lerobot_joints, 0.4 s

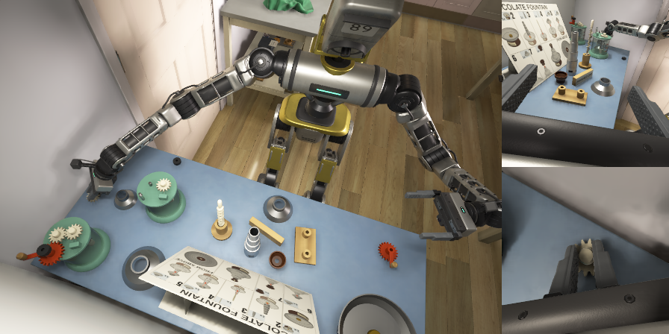R joints 42 53 -21 43 -148 50 32, 524 -702 26, 42 -51 -75, -77 -64 0, 18. L joints 5 43 25 98 -53 90 -66, 393 307 235, 27 -96 -7, -96 -26 -8, 110. Torso joints 383. Base. Camera 791 -78 926, -51 -11 -85, -27 96 4
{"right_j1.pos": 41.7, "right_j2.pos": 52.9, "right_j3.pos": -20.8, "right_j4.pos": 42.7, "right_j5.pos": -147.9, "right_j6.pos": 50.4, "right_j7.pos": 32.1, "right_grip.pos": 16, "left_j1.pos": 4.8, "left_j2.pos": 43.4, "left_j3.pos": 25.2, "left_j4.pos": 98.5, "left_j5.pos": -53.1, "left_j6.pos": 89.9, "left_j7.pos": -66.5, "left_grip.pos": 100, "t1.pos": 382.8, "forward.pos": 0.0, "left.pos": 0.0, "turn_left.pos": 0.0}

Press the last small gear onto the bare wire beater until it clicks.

{"right_j1.pos": 40.5, "right_j2.pos": 55.2, "right_j3.pos": -20.2, "right_j4.pos": 47.7, "right_j5.pos": -146.5, "right_j6.pos": 53.6, "right_j7.pos": 32.5, "right_grip.pos": 0, "left_j1.pos": 4.7, "left_j2.pos": 43.4, "left_j3.pos": 25.3, "left_j4.pos": 98.5, "left_j5.pos": -53.1, "left_j6.pos": 90.0, "left_j7.pos": -66.5, "left_grip.pos": 100, "t1.pos": 382.8, "forward.pos": -0.1, "left.pos": 0.1, "turn_left.pos": 0.0}
